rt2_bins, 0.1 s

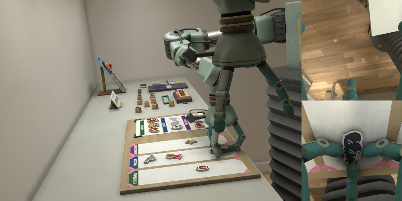R 388 -77 832, 0 0 -100, -79 -61 0, 30, tips 0 -23 132, 21 13 132, -18 11 132. L 530 275 1057, 0 0 -100, 0 -100 0, 142, tips 0 82 147, 71 -41 147, -71 -41 147. Base. Camera 893 867 1251, -29 -93 -22, -94 32 -11

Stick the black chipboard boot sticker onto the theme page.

0 128 128 132 128 128 128 228 128 128 128 128 128 128 128 128 128 128 128 128 128 128 128 0 128 128 128 128 128 128 128 128 128 128 128 128
